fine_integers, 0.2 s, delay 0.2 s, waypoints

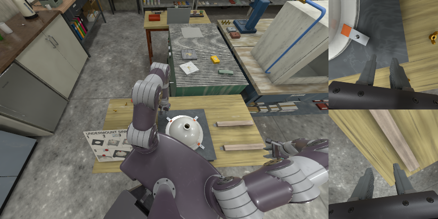R 480 -469 154, 0 0 -100, 98 20 0, 42. L 377 298 96, 0 -1 -100, -18 98 -1, 31. Base. Head 34 60. Camera -1 36 941, 41 28 -87, 56 -83 0
47971,-46929,15381,19845,24326,64,4218,37745,29827,9584,2839,-31266,151,3076,0,0,0,5999,10517

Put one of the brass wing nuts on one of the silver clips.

48010,-46993,15388,16501,26753,79,4218,32099,38081,8584,4566,-31081,59,3075,-43,53,1,5985,10515
